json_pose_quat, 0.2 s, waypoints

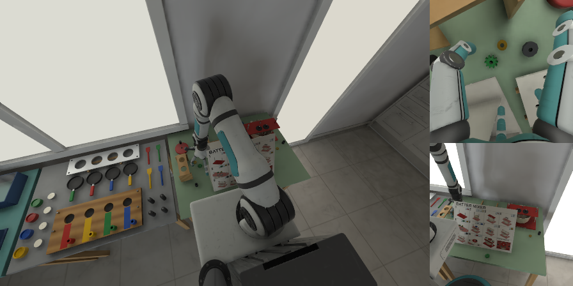R 511 100 863, 0 0 -100, 28 -96 0, 146, tips 0 -79 147, 112 -37 129, 49 67 147, -48 66 147, -113 -37 129. Base. Camera 11 168 1794, 54 -16 -83, -28 -96 0
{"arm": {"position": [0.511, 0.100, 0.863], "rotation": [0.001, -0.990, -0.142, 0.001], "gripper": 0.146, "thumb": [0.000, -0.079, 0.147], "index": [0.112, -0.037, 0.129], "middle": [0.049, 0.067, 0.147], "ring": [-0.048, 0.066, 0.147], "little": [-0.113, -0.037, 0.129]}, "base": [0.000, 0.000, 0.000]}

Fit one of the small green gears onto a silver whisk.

{"arm": {"position": [0.511, 0.100, 0.862], "gripper": 0.131, "thumb": [0.000, -0.074, 0.147], "index": [0.113, -0.037, 0.129], "middle": [0.043, 0.059, 0.147], "ring": [-0.042, 0.058, 0.147]}}
